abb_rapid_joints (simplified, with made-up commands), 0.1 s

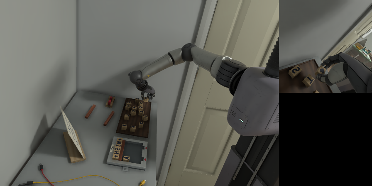R joints 95 87 54 88 78 99 4, 260 -525 866, -3 -24 -97, -100 -7 5, 20, tips 12 21 104, 20 54 105, 5 54 106, -8 35 49. Torso joints 821. Base. Camera 681 500 1495, -30 -82 -48, -95 27 14
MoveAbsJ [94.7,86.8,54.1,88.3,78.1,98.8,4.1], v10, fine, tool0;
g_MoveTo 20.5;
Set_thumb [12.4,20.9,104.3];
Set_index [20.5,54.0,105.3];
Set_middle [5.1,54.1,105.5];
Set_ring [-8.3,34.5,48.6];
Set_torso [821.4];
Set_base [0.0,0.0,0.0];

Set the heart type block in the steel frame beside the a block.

MoveAbsJ [94.5,80.7,55.1,91.3,85.4,101.1,15.0], v300, fine, tool0;
g_MoveTo 5.8;
Set_thumb [12.7,29.9,102.2];
Set_index [19.0,49.3,104.0];
Set_middle [5.5,49.1,103.3];
Set_ring [-8.3,34.6,48.4];
